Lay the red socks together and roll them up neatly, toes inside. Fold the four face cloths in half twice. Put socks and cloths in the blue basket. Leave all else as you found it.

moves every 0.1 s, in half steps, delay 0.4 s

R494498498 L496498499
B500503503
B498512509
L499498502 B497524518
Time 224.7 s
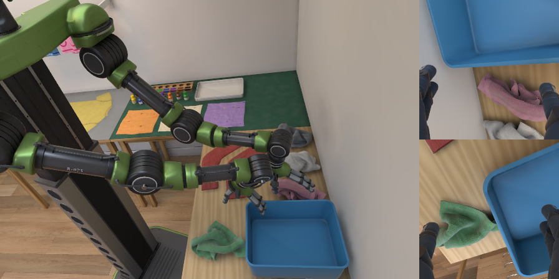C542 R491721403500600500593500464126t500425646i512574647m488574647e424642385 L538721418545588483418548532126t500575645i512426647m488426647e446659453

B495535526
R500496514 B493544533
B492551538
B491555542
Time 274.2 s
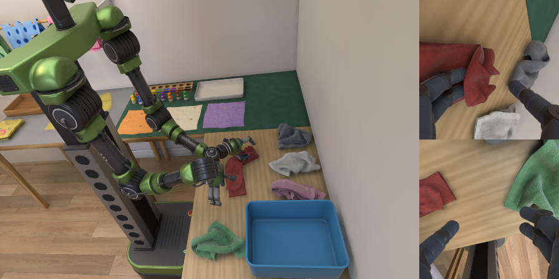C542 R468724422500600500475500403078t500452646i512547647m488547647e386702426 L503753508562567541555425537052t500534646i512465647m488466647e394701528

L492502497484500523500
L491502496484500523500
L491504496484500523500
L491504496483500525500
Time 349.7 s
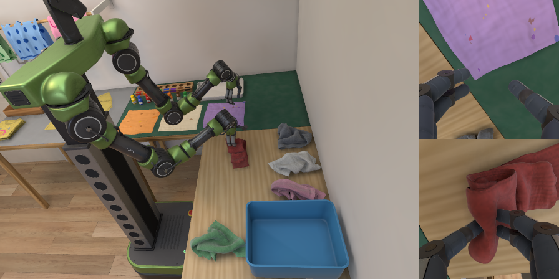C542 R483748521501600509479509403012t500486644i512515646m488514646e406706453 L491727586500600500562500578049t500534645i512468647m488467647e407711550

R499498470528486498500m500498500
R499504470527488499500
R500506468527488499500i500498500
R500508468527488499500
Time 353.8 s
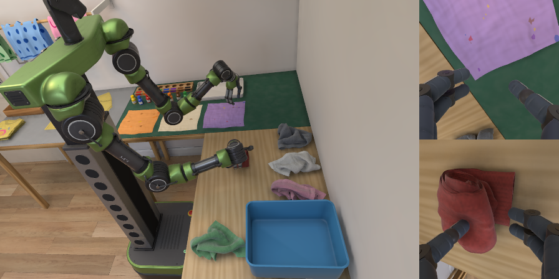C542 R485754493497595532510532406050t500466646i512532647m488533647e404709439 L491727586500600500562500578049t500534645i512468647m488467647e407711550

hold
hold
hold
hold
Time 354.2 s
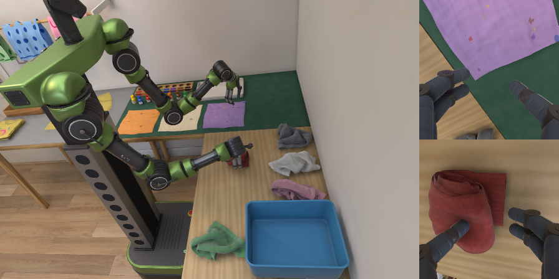C542 R485754492498598519509520402050t500466646i512532647m488533647e404709441 L491727586500600500562500578049t500534645i512468647m488467647e407711550

hold
hold
hold
hold
hold
hold
hold
Rt500501500
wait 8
Rt500500499
hold
hold
R497496498t500499500i500501500
R498486499494500501500t500496501i500503500m500502500
R498474499488500499500t500494501i500505500m500504500
R499464502484500499500i500505500m500505500
R497464500484500499500
R497470500484500499500t500496500i500505500m500505500
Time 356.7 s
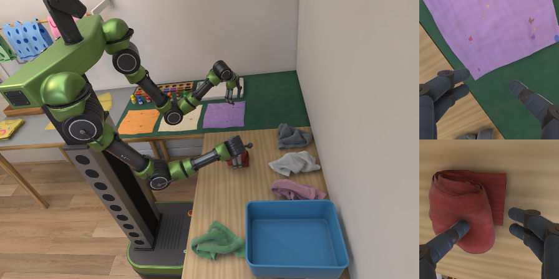C542 R485754492499598519510519402050t500466645i512533647m488533647e404709441 L491727586500600500562500578049t500534645i512468647m488467647e407711550

R497480500482500497500
R497488505480502498500t500496500i500504500m500504500
R498494510478502500500t500497500i500504500m500504500
R497496518478504500500t500497500
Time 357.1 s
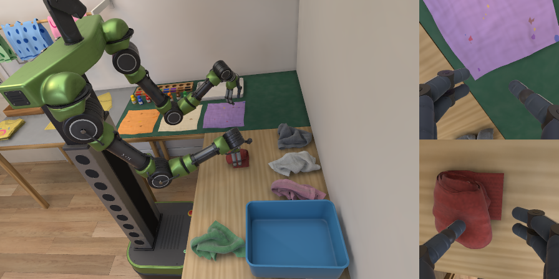C542 R485749492499599510510510401060t500461646i512538647m488538647e406708442 L491727586500600500562500578049t500534645i512468647m488467647e407711550

R497498525477504498500t500496500i500504500m500504500
R497500532477504498500t500497500
R498498538478504497500t500497500i500504500m500504500
R497498539478504497500t500498500
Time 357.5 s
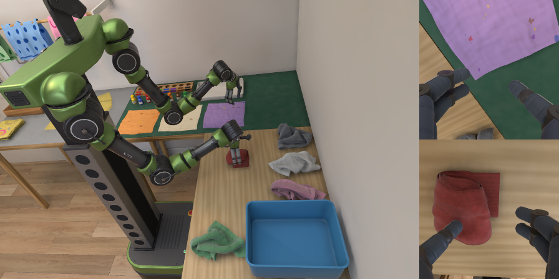C542 R485747493500600498509498400069t500456646i512542647m488542647e407707445 L491727586500600500562500578049t500534645i512468647m488467647e407711550

R497498539478504497500t500497500i500503500m500503500
R498500535478504500500
R497500532478504500500t500496500i500503500m500503500
R497500525477504498500
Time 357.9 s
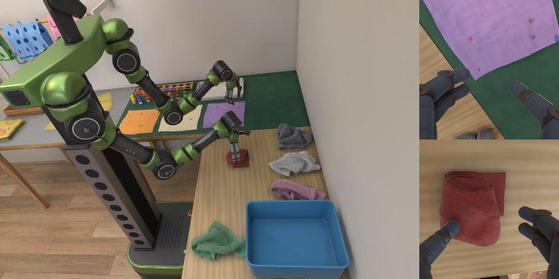C542 R485747499501599484506484402076t500453646i512546647m488546647e410705451 L491727586500600500562500578049t500534645i512468647m488467647e407711550

R497500518478502497500t500498500
R499502509484502499500
R498506503488500499500
R497512500493500500500
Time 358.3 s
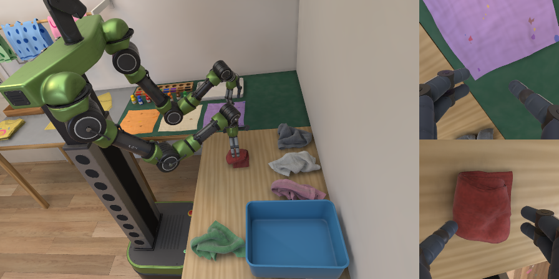C542 R485747505501596470504470405082t500449646i512549647m488549647e412701458 L491727586500600500562500578049t500534645i512468647m488467647e406711550

R497518500496500499500
R498522499496500499500
R498524499496500499500
R498524499496500499500
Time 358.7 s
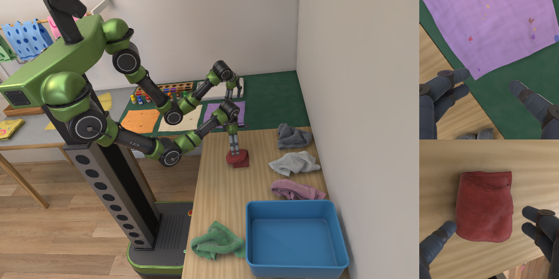C542 R485748507501592461503461408084t500448646i512550647m488550647e414699462 L491727586500600500562500578049t500534645i512468647m488467647e406711550

R498522499496500499500
R498518499494500498500
R498512499
R498506499496500499500
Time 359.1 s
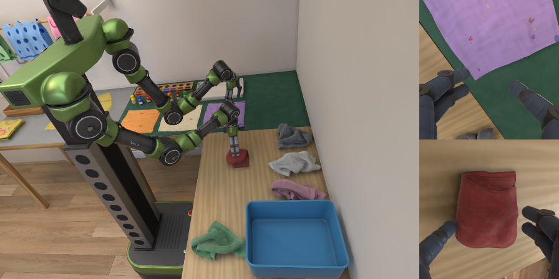C542 R485752507501591458503458409084t500448646i512550647m488550647e414698463 L491727586500600500562500578049t500534645i512468647m488467647e406711550

hold
hold
hold
R500504493504500501500i500501500
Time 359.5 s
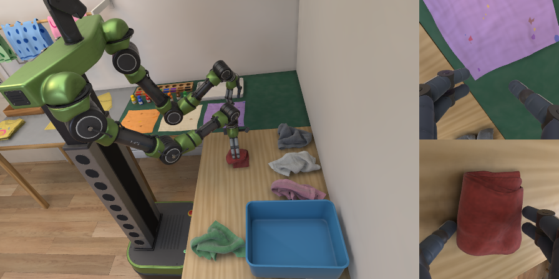C542 R485755507501589455502455411084t500449646i512550647m488550647e415697464 L491727586500600500562500578049t500534645i512468647m488467647e406711550

R500506490512500501500t500502500i500499500m500499500
R502508487514500500500
R502508487517500500500
R502508490517500500500t500502500m500498500
R501506491514500500500i500499500
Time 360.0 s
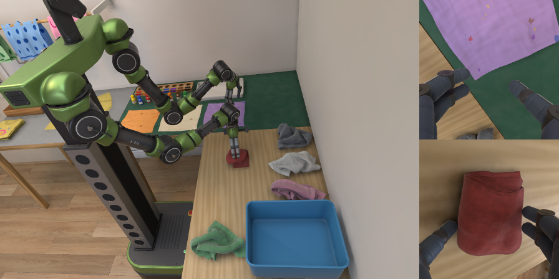C542 R485755507501590456503456410083t500449646i512550647m488550647e415697464 L491727586500600500562500578049t500534645i512468647m488467647e406711550

Rt500502500m500498500
R499504494i500498500m500498500
Rt500502500
Rt500502500i500498500m500498500
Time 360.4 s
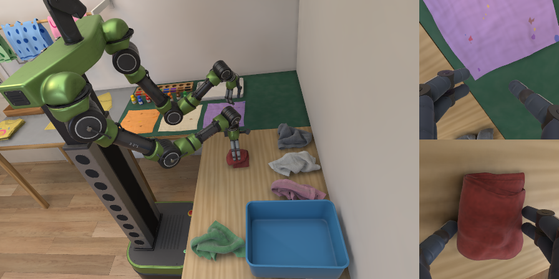C542 R486756506501594465503465406081t500451646i512549647m488549647e414700460 L491727586500600500562500578049t500534645i512468647m488467647e407711550

R498504499496500499500t500502500
Ri500498500m500498500
Rt500502501
R498504496496502499500t500502501i500498500m500498500
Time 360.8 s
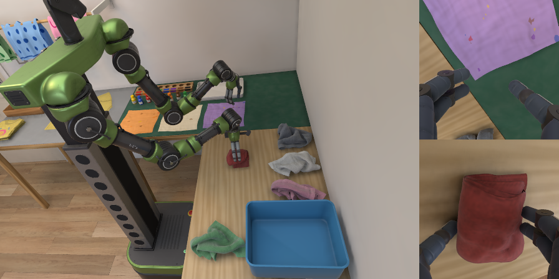C542 R486757505501595469503469405078t500453645i512548647m488547647e413700459 L491727586500600500562500578049t500534645i512468647m488467647e407711550

Ri500498500
R499506494494500501500t500502500
R499506494494500501500t500502500m500499500
R497506493493500500500t500502500i500498500
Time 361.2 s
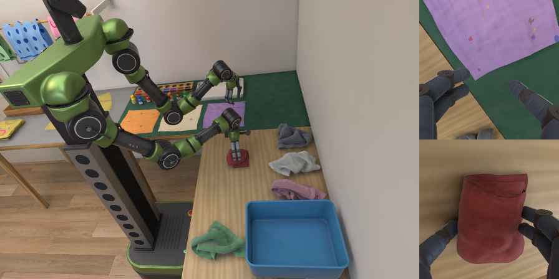C542 R486757506501595468503468405075t500454645i512546647m488545647e413700459 L491727586500600500562500578049t500534645i512468647m488467647e407711550

Rt500502500m500498500
Rt500502500
R496506495494500501500t500502500i500498499
Rt500502501m500498500
